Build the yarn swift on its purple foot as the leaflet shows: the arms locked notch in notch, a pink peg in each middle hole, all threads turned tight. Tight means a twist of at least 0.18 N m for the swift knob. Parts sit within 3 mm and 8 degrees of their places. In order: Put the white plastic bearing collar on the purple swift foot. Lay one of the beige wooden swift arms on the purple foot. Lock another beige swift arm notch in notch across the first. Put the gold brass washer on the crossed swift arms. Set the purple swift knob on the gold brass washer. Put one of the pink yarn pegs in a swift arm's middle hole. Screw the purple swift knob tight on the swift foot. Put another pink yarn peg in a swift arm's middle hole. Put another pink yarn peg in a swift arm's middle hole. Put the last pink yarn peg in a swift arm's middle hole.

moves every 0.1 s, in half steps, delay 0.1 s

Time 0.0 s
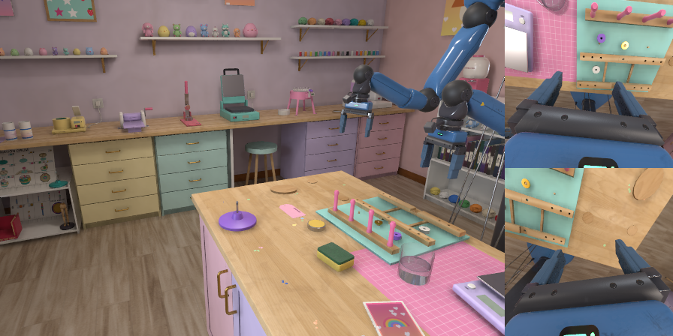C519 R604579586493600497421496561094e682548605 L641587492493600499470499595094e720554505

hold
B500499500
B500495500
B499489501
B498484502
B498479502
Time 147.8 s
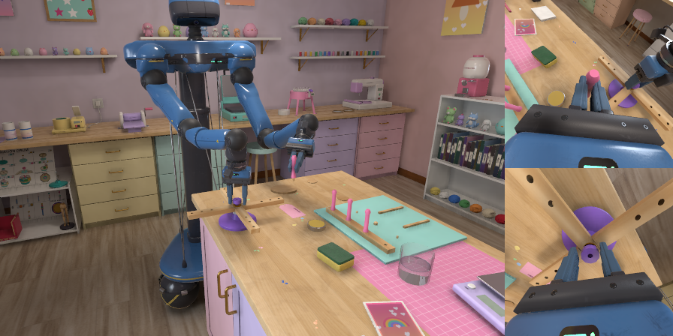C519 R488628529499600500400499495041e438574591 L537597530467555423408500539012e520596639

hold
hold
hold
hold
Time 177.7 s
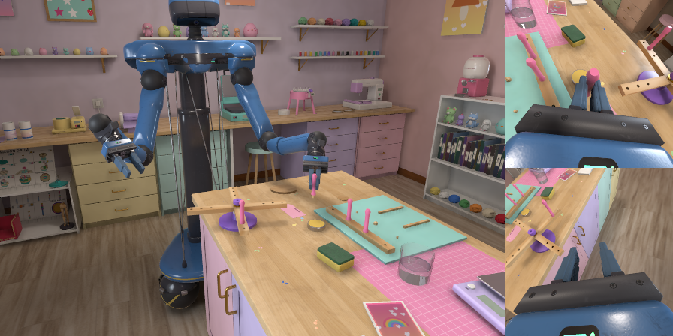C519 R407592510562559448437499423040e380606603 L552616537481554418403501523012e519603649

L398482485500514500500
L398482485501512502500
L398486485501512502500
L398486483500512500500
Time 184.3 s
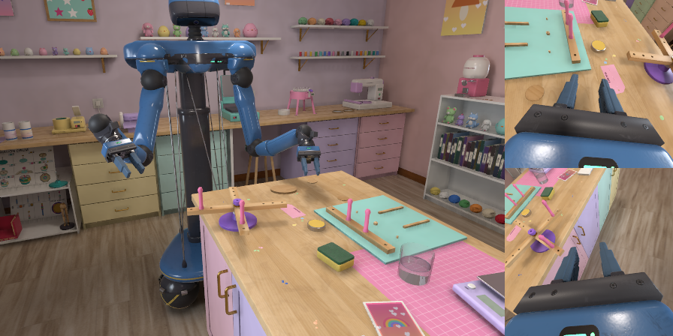C519 R407592510562559449437499423040e380606603 L570618581509554416401499489040e508617677

L621504553499472498500
L623504552499474498500
L623502552502474499500
L621504553502474499500
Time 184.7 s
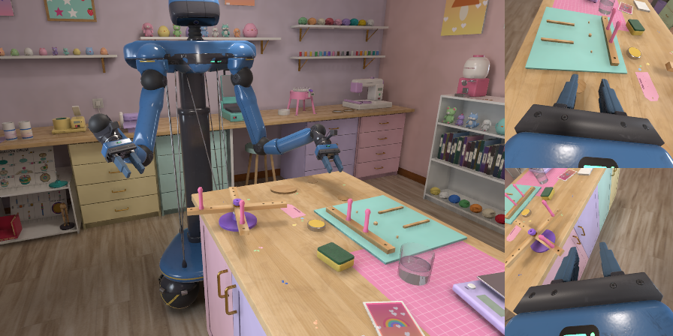C519 R407592510562559448437499423040e380606603 L597619592525554419405500470040e517615677

L620504551499474498500
L615504548499474498500
L603502544500476500500
L579502535500482500500
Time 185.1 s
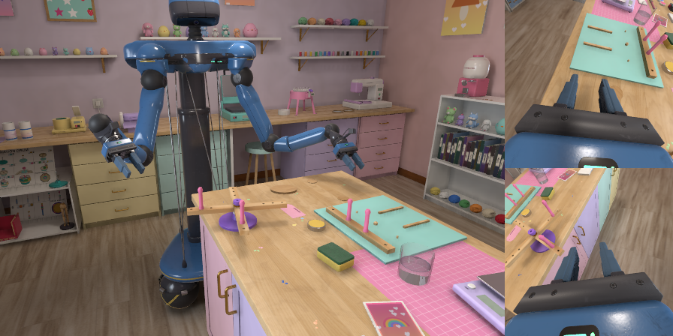C519 R407592510562559448437499423040e380606603 L622620602540553425412499453040e528610676

L554502524502486499500
L529500511
hold
hold
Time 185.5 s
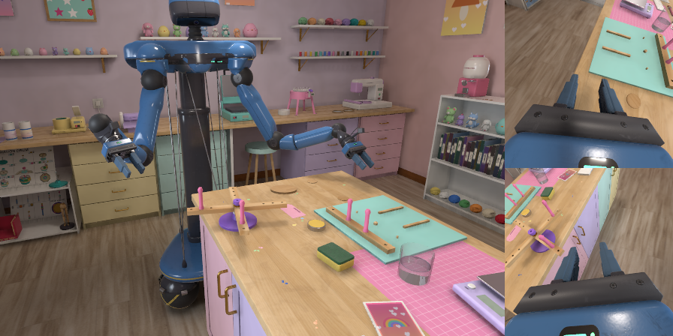C519 R407592510562559448437499423040e380606603 L630621605544554428415500448040e532608676

hold
hold
hold
B500503500
B500508500
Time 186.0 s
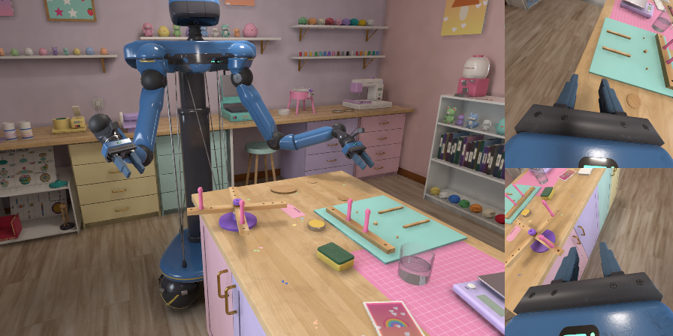C519 R407592510562559448437499423040e380606603 L630621605544554428415500447040e532608676

B500513500
L503502503498500501500 B500519500
B499524500
B499529500
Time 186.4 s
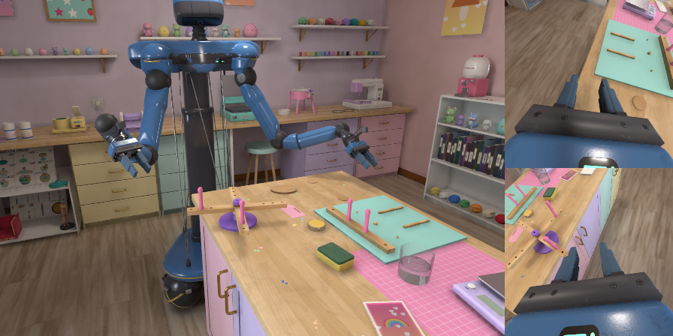C519 R415592513562559449437500423040e388606607 L637620608544553428415500447040e539608679

B499534500
B499539500
B499542499
B499546499
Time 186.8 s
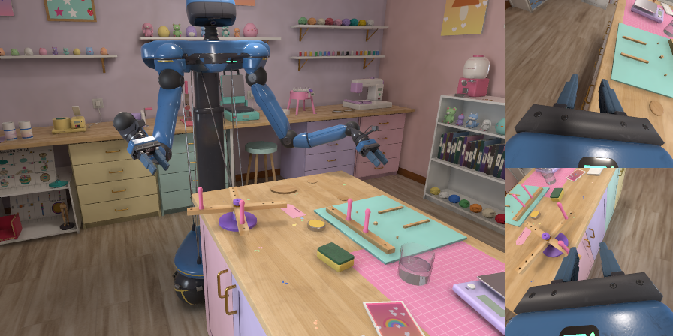C519 R428592519562559449437500423040e399605611 L650620614544553428415500447040e550608684

B499550500
B499554500
B499556500
B498559500
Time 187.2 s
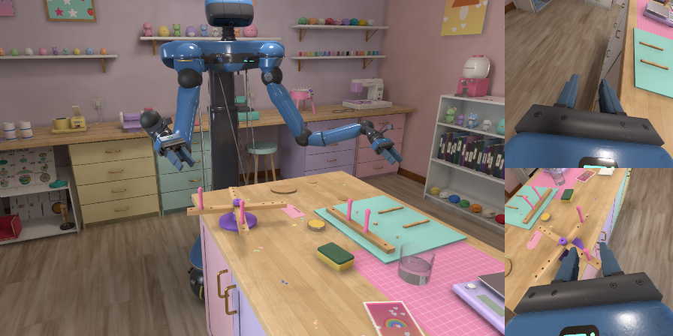C519 R452592529562559448437499423040e425606622 L675620624544553428415500448040e577608695

B498560500
L500500500 B498562499
B499563500
B499564500
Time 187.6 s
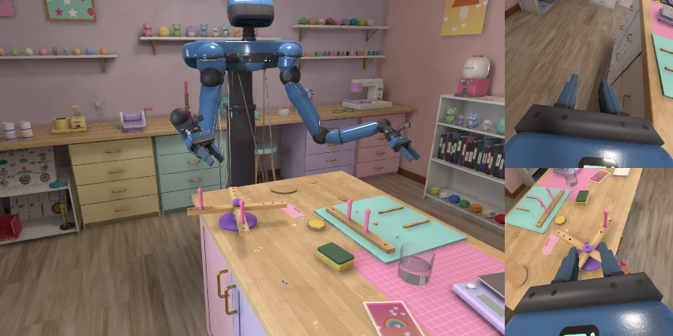C519 R477592540562559448437499423040e451606633 L700620635544553428415500448040e602608706

B499564500
B498564499
B498563500
B498561500
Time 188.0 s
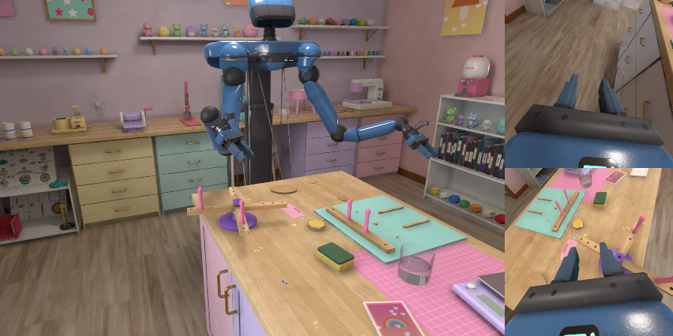C519 R504592551562559448436499423040e477606645 L727621646544553428415500448040e628608717

B499559500
B499557499
B499555500
B498552500
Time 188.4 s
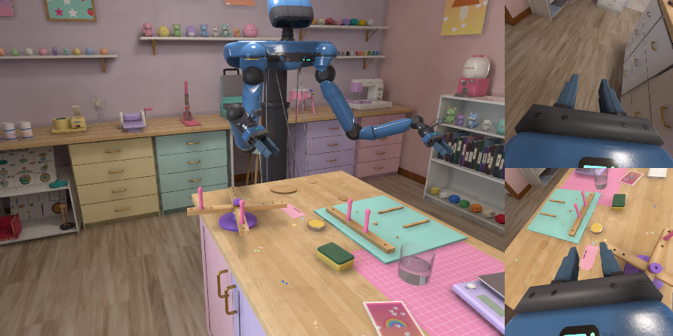C519 R527592561562559448436499423040e501606655 L750621656544553428415500448040e652608727

B499548500
B499544499
B499540500
B499536500
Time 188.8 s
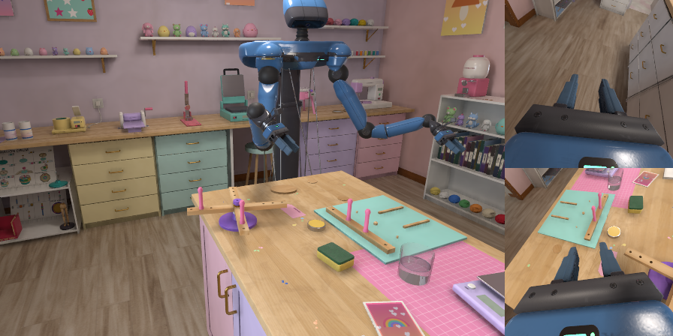C519 R544592569562559448436499423040e515606661 L767621663544553428415500448040e667608733

B499531500
B499526500
B500521500
B500516500
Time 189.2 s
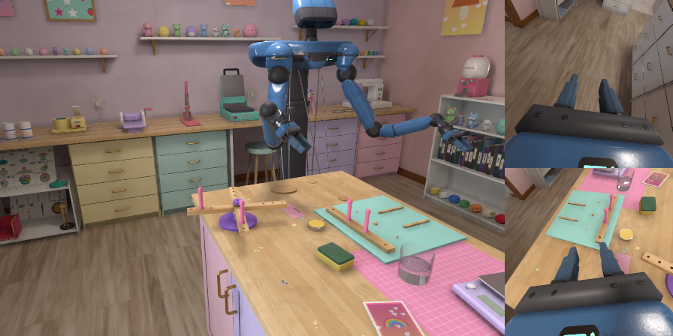C519 R557592574562559448436499423040e530606667 L780621668544553428415500448040e682608739

B500510500
B500505500
B500502497
B500504492
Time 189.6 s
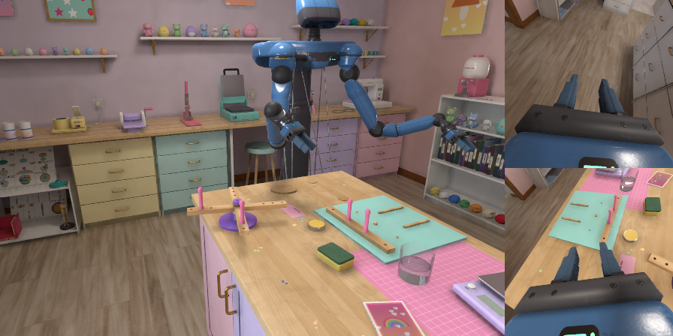C519 R560592575562559448436499423040e533606668 L783621669544553428415500448040e685608740

B500508486
B500513480
B500516473
B500520467
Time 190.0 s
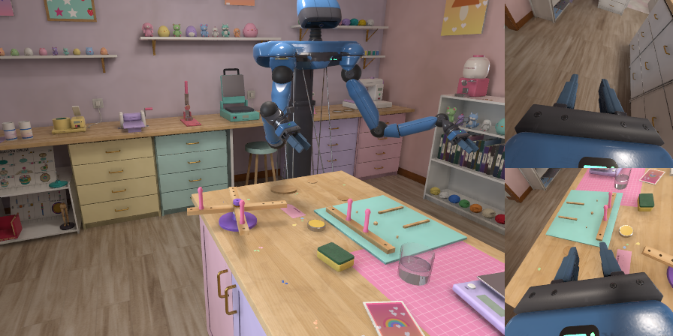C519 R553592579559559444431499427040e532606674 L781621658539553425411500453040e688608736

B500524461
B501527455
B501530449
B501533444
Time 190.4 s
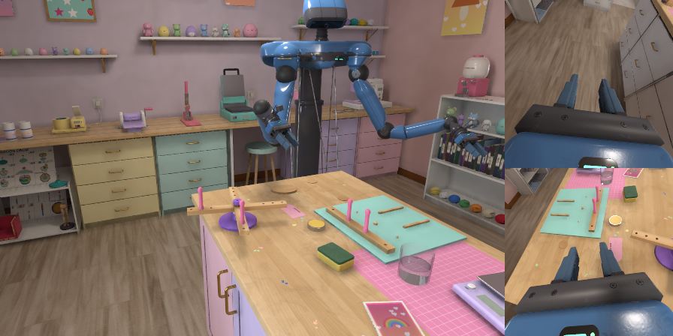C519 R539592589550559437422499437040e533605685 L777620636529553420406500466040e696608725

B502536440
B502538436
B502541431
B502543428
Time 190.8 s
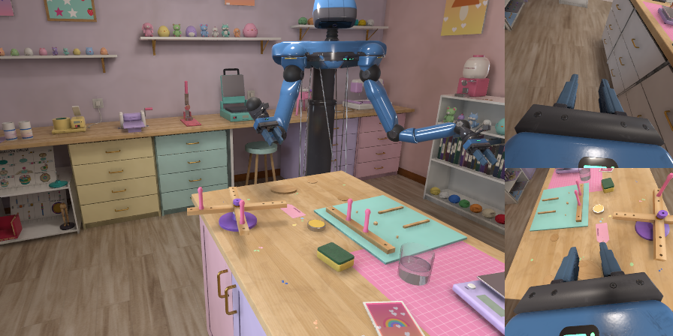C519 R523592606537559428411499454040e536606702 L766621605512553416401500486040e704608709

B503545425
B503546422
B503547420
B503548419
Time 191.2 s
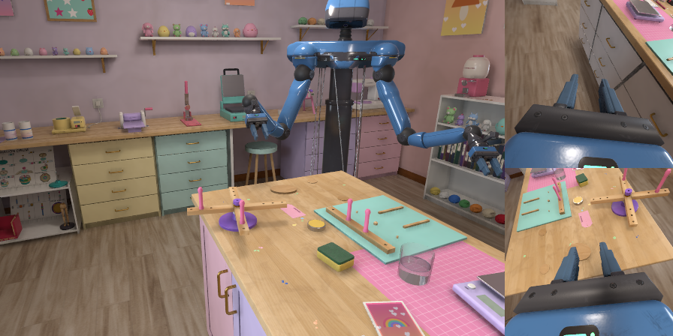C519 R509592630519559421403499477040e544606720 L744621571492553416400500510040e708608687

B503549418
B503549418
B503549418
B503548419
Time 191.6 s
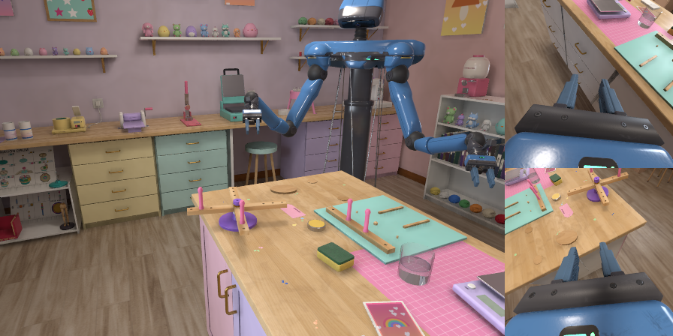C519 R501592659498559419400499502040e557606737 L713621542471553421406500535040e708608663

B503548419
B503546421
B502545424
B502543427
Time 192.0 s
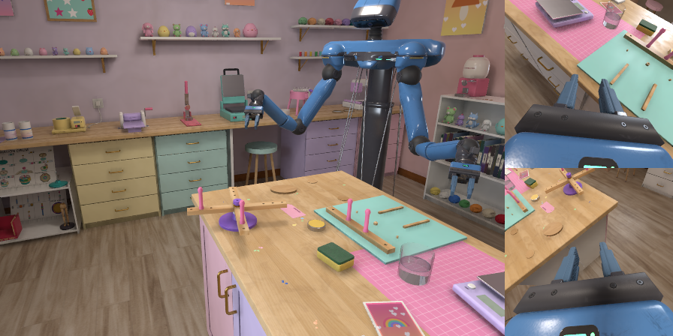C519 R499592687478559422404499526040e574606750 L677621523452553430417500556040e702608641

B502542430
B502539434
B502537438
B501534443
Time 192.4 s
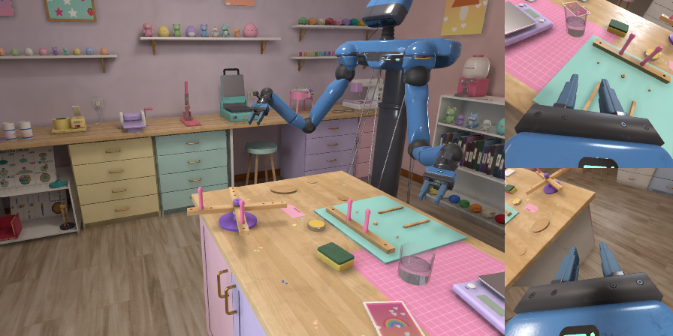C519 R504592712462559428411499546040e590606757 L643621513439553442431500572040e692608624

B501531448
B501528453
B501525459
B500521464
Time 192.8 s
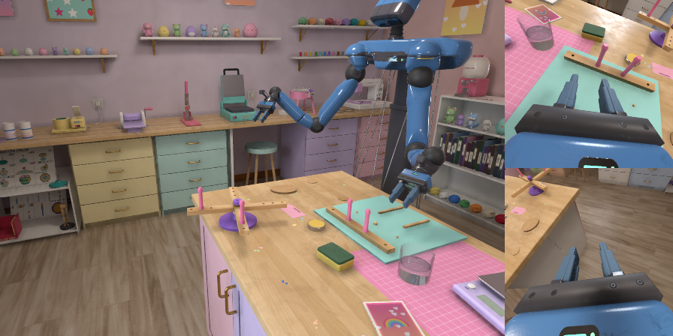C519 R510592728452559435419499559040e602606760 L619621511431553451442500582040e683608613

B500517470
B500514477
B500510484
B500506490
